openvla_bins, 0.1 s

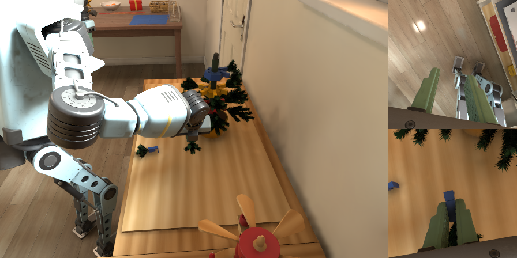R -8 32 891, -3 45 89, 100 -5 6, 11. L -537 -434 1316, 0 80 60, 80 36 -47, 34. Base. Camera 700, 0 -79 -61

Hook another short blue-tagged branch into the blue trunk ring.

133 104 122 128 128 128 0 128 128 128 128 128 128 78 128 128 128
